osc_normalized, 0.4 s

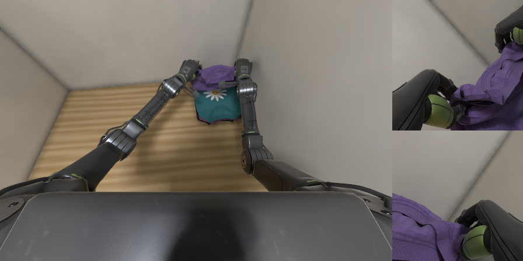R 732 -217 200, 75 -6 -66, 65 -8 75, 6, tips 12 41 122, 21 61 125, 4 63 125, -13 58 122, -27 59 109. L 700 -10 204, 68 -32 -67, -55 38 -74, 1, tips 19 -44 121, 21 -62 125, 4 -60 125, -13 -56 122, -28 -58 109. Base. Head 0 60. Camera 92 0 648, 50 0 -87, 0 -100 0

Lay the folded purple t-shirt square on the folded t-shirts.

[-0.084, -0.014, -0.079, -0.001, 0.033, -0.020, 1.00, 0.000, 0.000, 0.000, 0.000, 0.000, 0.000, 0.000, 0.000, 0.000, 0.000, 0.000, 0.000, 0.000, 0.000, 0.000, -0.083, -0.014, -0.078, -0.001, 0.022, -0.012, 1.00, 0.000, 0.000, 0.000, 0.000, 0.000, 0.000, 0.000, 0.000, 0.000, 0.000, 0.000, 0.000, 0.000, 0.000, 0.000, 0.000, 0.000, 0.000, 0.000, 0.000]
